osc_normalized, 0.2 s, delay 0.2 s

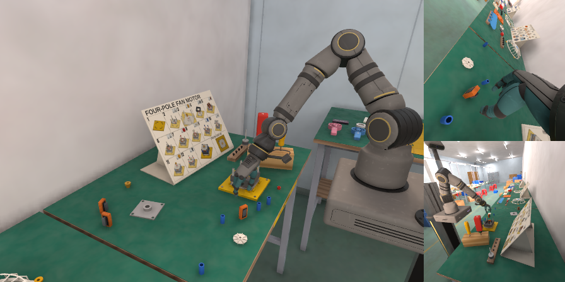R 418 156 85, 11 -5 -99, 42 91 0, 26, tips 13 13 105, 13 65 106, 5 37 62. Base. Camera 150 857 577, 44 -81 -40, -88 -48 1

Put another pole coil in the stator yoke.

[-0.017, 0.026, -0.107, 0.000, 0.000, 0.000, 0.36, 0.000, 0.000, 0.000, 0.000, 0.000, 0.000, 0.000, 0.000, 0.000, 0.000, 0.000, 0.000]
